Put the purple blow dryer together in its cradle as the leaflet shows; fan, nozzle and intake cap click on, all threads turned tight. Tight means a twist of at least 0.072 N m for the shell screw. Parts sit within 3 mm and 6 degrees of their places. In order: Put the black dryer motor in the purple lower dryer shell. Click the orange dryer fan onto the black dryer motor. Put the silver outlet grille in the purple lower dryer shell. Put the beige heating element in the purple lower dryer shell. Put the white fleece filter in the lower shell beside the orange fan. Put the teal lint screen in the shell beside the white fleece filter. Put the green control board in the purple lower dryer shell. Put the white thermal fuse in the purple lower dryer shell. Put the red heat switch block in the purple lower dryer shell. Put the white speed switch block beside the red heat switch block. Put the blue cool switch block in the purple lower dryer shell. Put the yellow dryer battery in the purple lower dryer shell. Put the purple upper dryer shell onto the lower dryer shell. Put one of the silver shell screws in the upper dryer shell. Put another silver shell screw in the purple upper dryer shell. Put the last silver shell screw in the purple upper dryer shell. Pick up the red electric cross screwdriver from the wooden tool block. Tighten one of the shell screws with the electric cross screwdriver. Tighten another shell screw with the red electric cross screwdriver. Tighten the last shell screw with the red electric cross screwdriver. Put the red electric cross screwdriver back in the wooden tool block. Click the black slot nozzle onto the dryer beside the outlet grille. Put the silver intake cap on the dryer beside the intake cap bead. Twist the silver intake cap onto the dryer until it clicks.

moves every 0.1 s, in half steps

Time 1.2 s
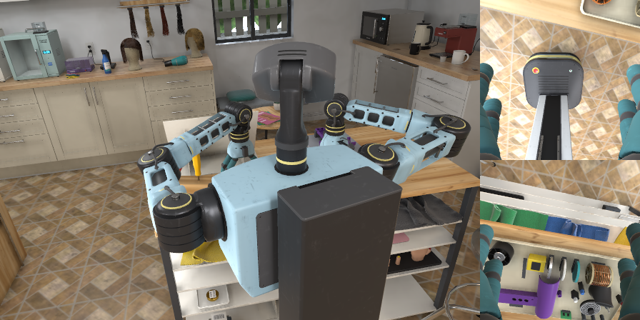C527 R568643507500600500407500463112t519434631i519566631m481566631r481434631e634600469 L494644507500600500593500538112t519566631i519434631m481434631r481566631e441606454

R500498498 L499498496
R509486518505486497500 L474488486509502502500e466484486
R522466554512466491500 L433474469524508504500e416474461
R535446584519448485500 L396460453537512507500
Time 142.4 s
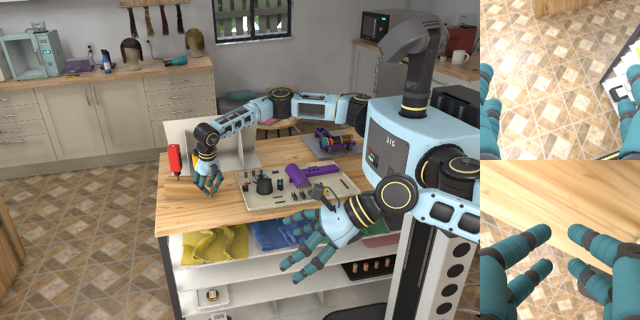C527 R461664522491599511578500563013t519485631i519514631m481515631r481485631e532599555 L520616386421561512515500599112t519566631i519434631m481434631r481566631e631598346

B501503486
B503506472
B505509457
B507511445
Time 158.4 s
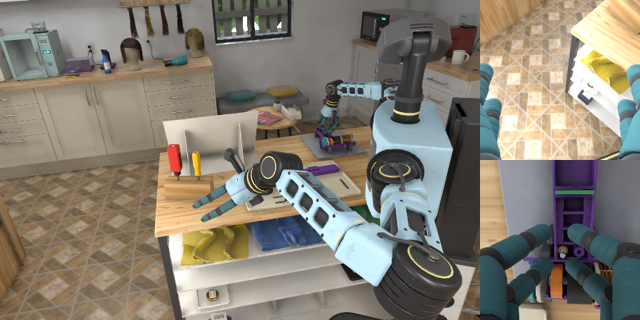C527 R598669656491599515598506518013t519485631i519514631m481513632r481485632e644605584 L482616433437561548561500579112t519566631i519434631m481434631r481566631e559598344

hold
Rm500501499
hold
Rt500499500i500502500m500501499r500499500
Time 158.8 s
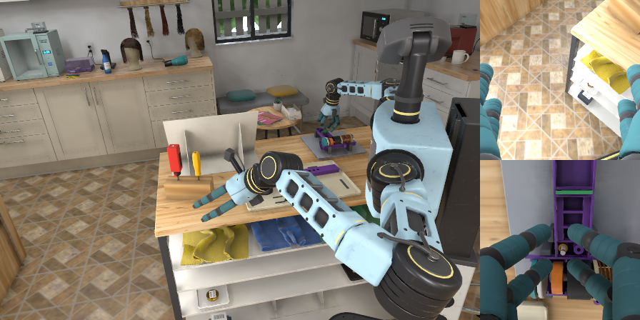C527 R598668656491599515598506518013t519485631i519515631m481515631r481485631e644605584 L482616433437561548561500579112t519566631i519434631m481434631r481566631e559598344

R477490477500504500500t500492500i500508500m500508500r500493500
R438478443500508500500r500493500
R404466411500512498500
R386462394500512498500t500498500
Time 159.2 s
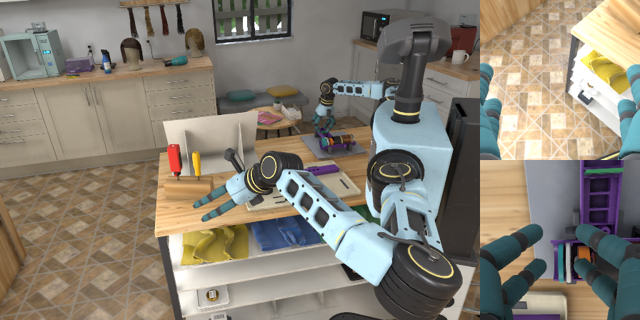C527 R588665648493599515599505514028t519477631i519522631m481522631r481478631e645605584 L482616433437561548561500579112t519566631i519434631m481434631r481566631e559598344

R376466385500514498500
R374472383498514498500
R372482383498516498500
R372490383498516498500
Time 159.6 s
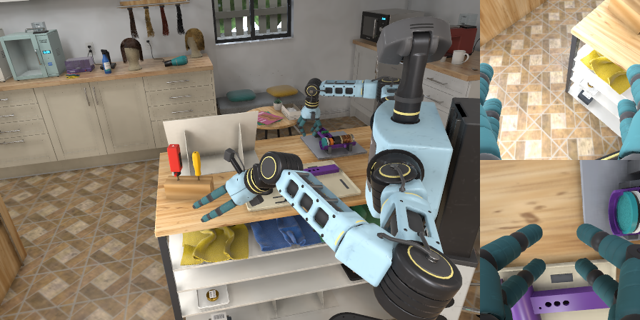C527 R567661630495599516600504505029t519477631i519522631m481523631r481478631e640603586 L482616433437561548561500579112t519566631i519434631m481434631r481566631e559598344

R372494381498516498500
R372496381498514500500e408482520 Le500500502
R372498381498514500500e395480513
R372498383498514500500e384474509
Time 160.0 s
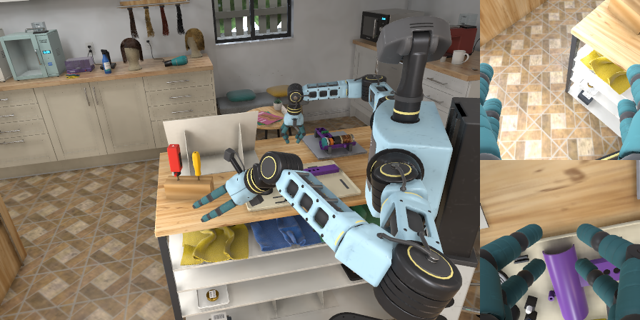C527 R546661611497599515600503497029t519477631i519522631m481523631r481478631e625601589 L482616433437561548561500579112t519566631i519434631m481434631r481566631e559598344

R374498383498516498500
R374498383498516498500
R374504385498516498500
R374510383498514500500
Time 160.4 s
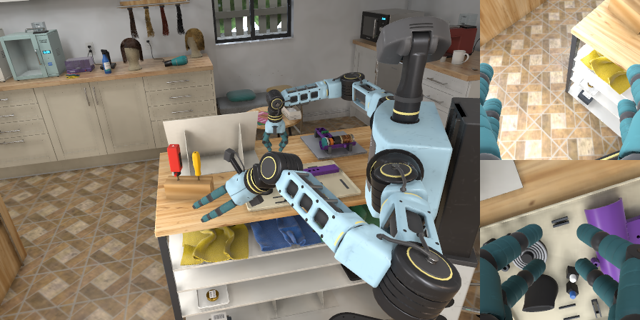C527 R526661593500599515599501488029t519477631i519522631m481523631r481478631e604597589 L482616433437561548561500579112t519566631i519434631m481434631r481566631e559598344

R376524385498514500500
R377534387498514500500e357506440
R379546388498514500500e359512425
R383554392500514500500e366524412
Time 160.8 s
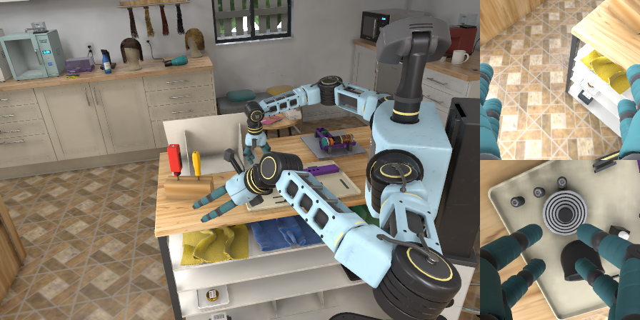C527 R506667575503599514598500480029t519477631i519522631m481523631r481478631e581598580 L482616432437561548561500579112t519566631i519434631m481434631r481566631e559598344

R406560413500512502500
R440568441
R470558472
R491538491
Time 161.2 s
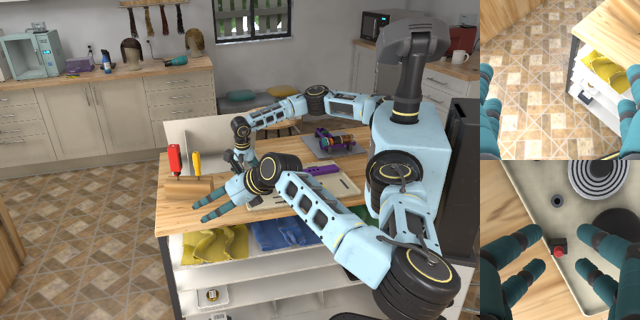C527 R495677565504599514597500475029t519477631i519522631m481523631r481478631e568603569 L482616432437561548561500579112t519566631i519434631m481434631r481566631e559598344

hold
hold
hold
hold
hold
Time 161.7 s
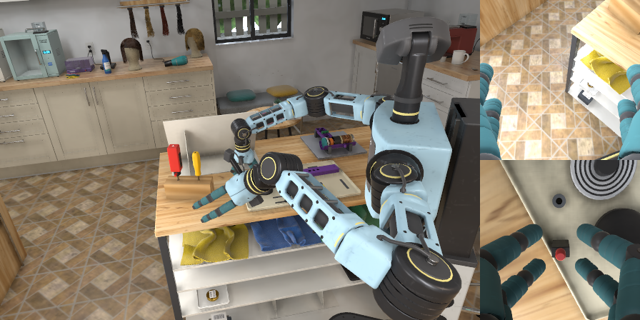C527 R495678565503599514597501476029t519477631i519522631m481523631r481478631e567604569 L482616432437561549561500579112t519566631i519434631m481434631r481566631e559598344

hold
hold
R504500503
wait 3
R502500500
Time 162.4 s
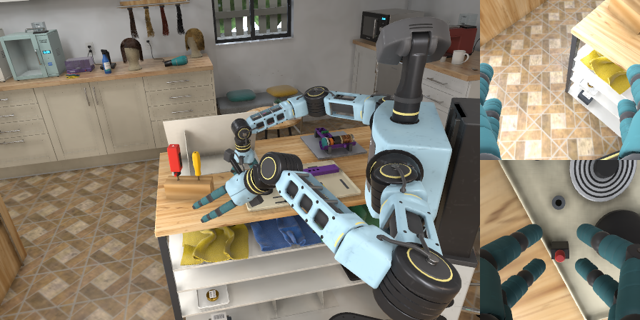C527 R495678566503599514597501476029t519477631i519522631m481523631r481478631e567604569 L482616432437561549561500579112t519566631i519434631m481434631r481566631e559598344

R502512500500496500500
R502524500500494498500
R502536500
R502538500500496500500
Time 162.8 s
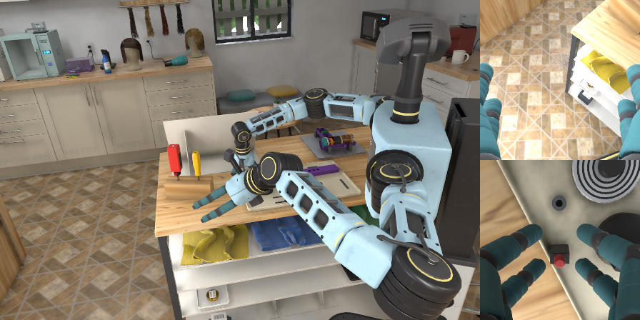C527 R495682566503599514598500478029t519477631i519522631m481523631r481478631e567606568 L482616432437561549561500579112t519566631i519434631m481434631r481566631e559598344

R502534502
R502524502
hold
R502506500
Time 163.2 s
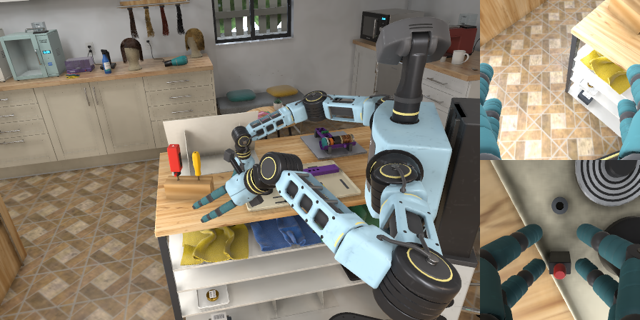C527 R495686566503599514598500479029t519477631i519522631m481523631r481478631e566608568 L482616432437561549561500579112t519566631i519434631m481434631r481566631e559598344

hold
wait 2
Rm500490500r500510500
hold
hold
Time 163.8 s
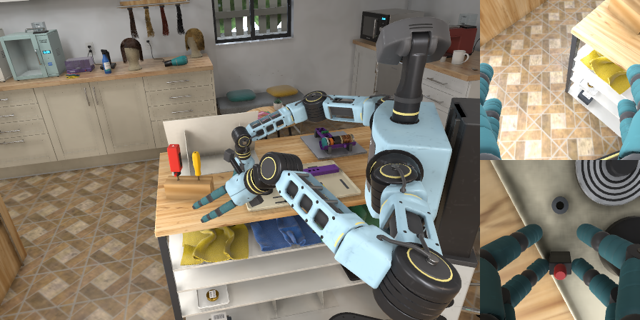C527 R495686566503599514598500479029t519477631i519522631m481518632r481483631e566608568 L482616432437561549561500579112t519566631i519434631m481434631r481566631e559598344

Rm500492499r500508499
Rm500488498r500512498
Rm500488497
Rm500488497
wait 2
R502496502
R502488502
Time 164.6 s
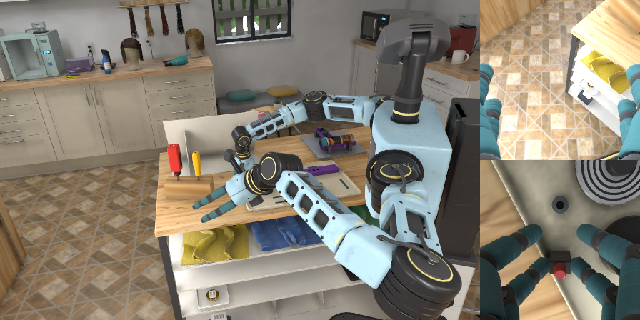C527 R495686566503599514598500479029t519477631i519522631m481517633r481483633e566608568 L482616432437561549561500579112t519566631i519434631m481434631r481566631e559598344

R502476502
R504464499
R504454499
R504452499
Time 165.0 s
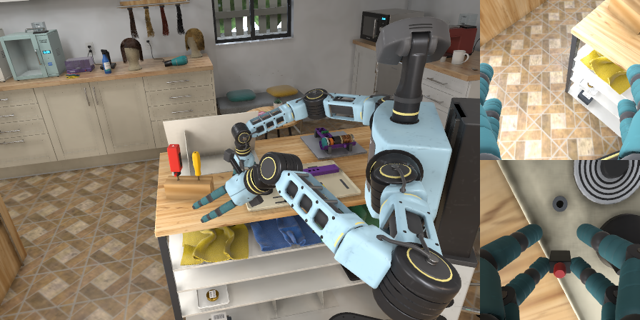C527 R495681566502599514598500479029t519477631i519522631m481517633r481483633e567606569 L482616432437561549561500579112t519566631i519434631m481434631r481566631e559598344

R502464502
R502478500
hold
R502496500
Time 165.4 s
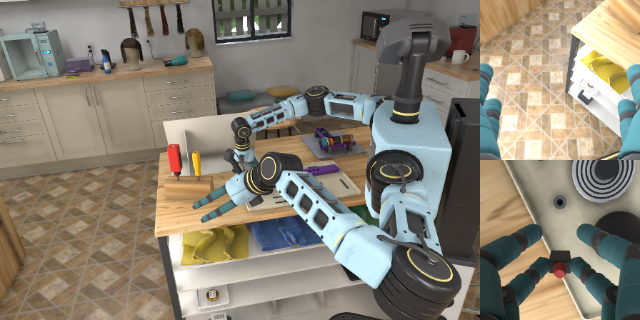C527 R495677566503599514598500479029t519477631i519522631m481517633r481483633e568604569 L482616432437561549561500579112t519566631i519434631m481434631r481566631e559598344

hold
hold
R541494535500496500500
R578488571500492500500
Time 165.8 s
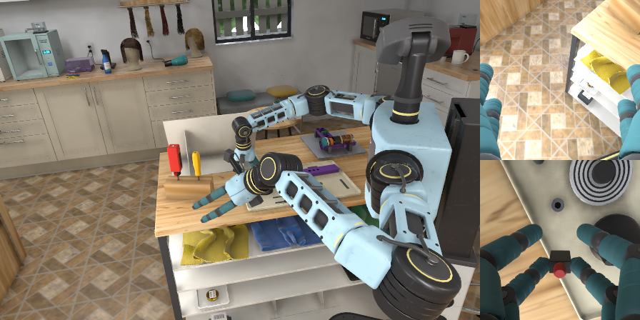C527 R498676568503599514598500480029t519477631i519522631m481517633r481483633e568604570 L481617432437561549561500579112t519566631i519434631m481434631r481566631e559598344

R610482601500488500500
R623480609500486500500
R627480613500486500500
R627480611500488500500
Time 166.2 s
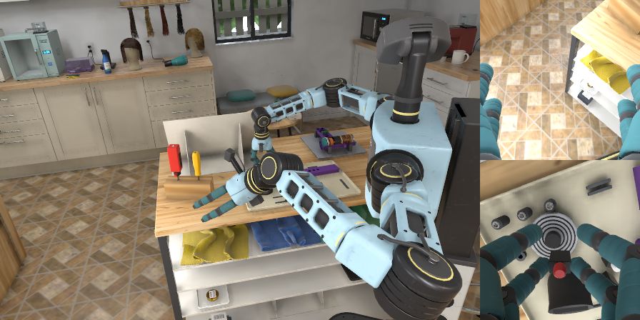C527 R516673585501599514599501487029t519477631i519522631m481517633r481483633e587601584 L482616433437561549561500579112t519566631i519434631m481434631r481566631e559598344

R625480611500488500500
R625480611500488498500
R625480611500486498500
R625480611500486498500
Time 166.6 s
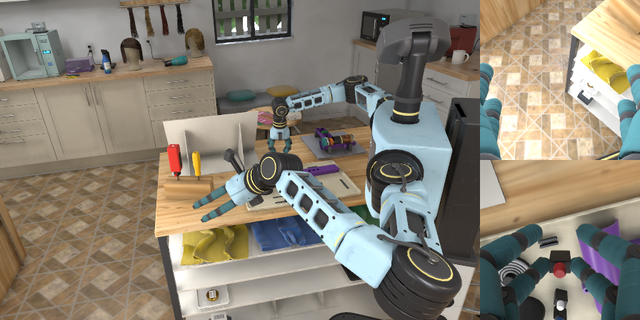C527 R536670603499599514600501494029t519477631i519522631m481517633r481483633e609601590 L482616432437561549561500579112t519566631i519434631m481434631r481566631e559598344

R625480611500486500500
R625480611500486500500
R625480611500486500500
R625480609502488500500
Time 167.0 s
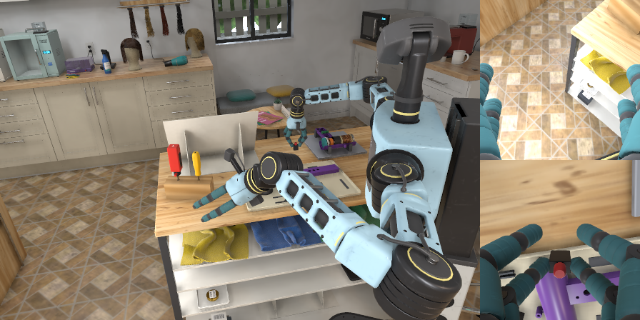C527 R556667621498599514600502502029t519477631i519522631m481517633r481483633e627602589 L482616433437561549561500579112t519566631i519434631m481434631r481566631e559598344

R625480609502488500500
R623480609502488500500
R625480609502488498500
R625480611502486500500e535508488
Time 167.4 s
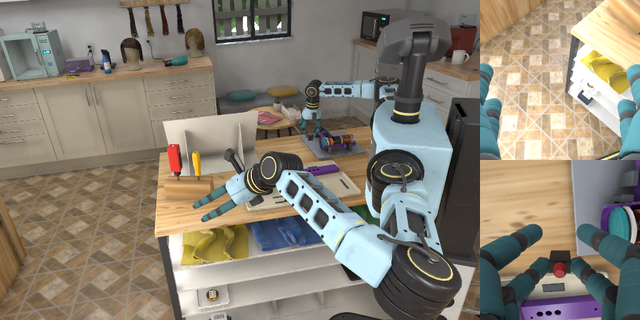C527 R575664639497599514600502509029t519477631i519522631m481517633r481483633e638603587 L482616433437561549561500579112t519566631i519434631m481434631r481566631e559599344

R625480611502486500500e523508491 Le500494500
R621482608502486500500e508506497
R609492595502488500500
R593506579502490500500
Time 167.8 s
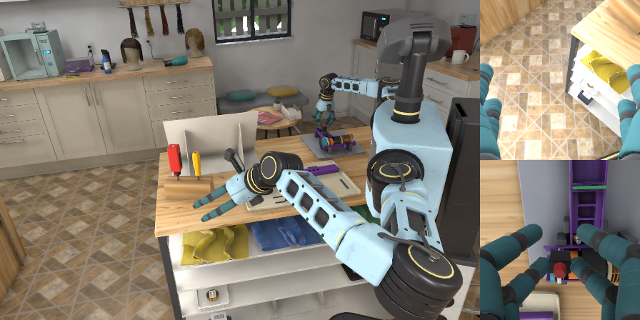C527 R594662656495599513599502516029t519477631i519522631m481517633r481483633e640604586 L482616433437561549561500579112t519566631i519434631m481434631r481566631e559598344

R563522554
R534536530
R514546512
R504546503
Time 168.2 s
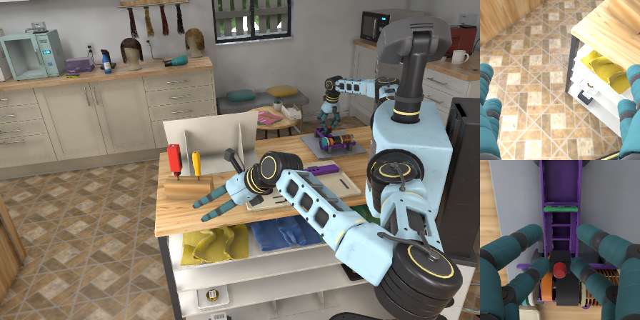C527 R600668662495599513598502518029t519477631i519522631m481517633r481483633e638604587 L482616433437561548561500579112t519566631i519434631m481434631r481566631e559598344

R502534500
hold
hold
hold
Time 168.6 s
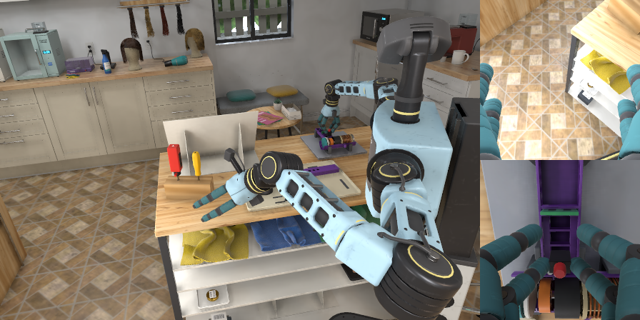C527 R600672662495599514598502518029t519477631i519522631m481517633r481483633e637604587 L482616433437561548561500579112t519566631i519434631m481434631r481566631e559598344

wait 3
R499498496
R499496494
hold
hold
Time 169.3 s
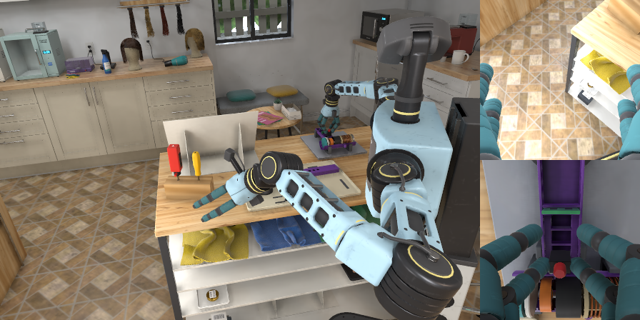C527 R600672661495599514598502518029t519477631i519522631m481517633r481483633e637604587 L482616433437561548561500579112t519566631i519434631m481434631r481566631e559598344

hold
hold
R502502498
R504506498
R504508498
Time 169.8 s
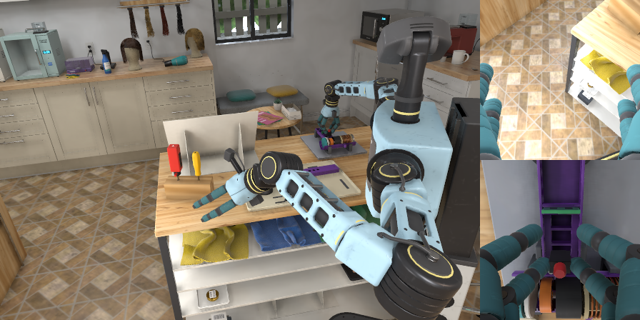C527 R600672661495599514598502518029t519477631i519522631m481517633r481483633e637604587 L482616433437561548561500579112t519566631i519434631m481434631r481566631e559598344

R504510498500502502500
R502508500
R502508500
R502506498
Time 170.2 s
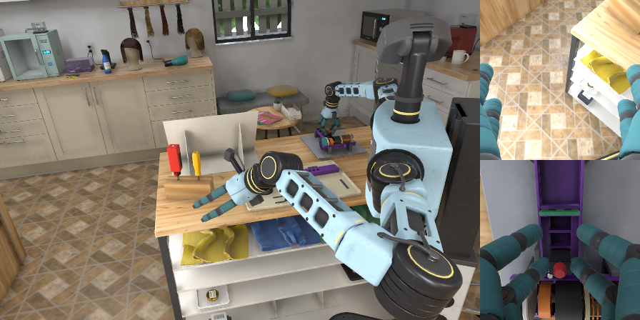C527 R600674662495599514598503517029t519477631i519522631m481517633r481483633e637604587 L482616433437561548561500579112t519566631i519434631m481434631r481566631e559598344

R502506498
hold
hold
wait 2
R500500498
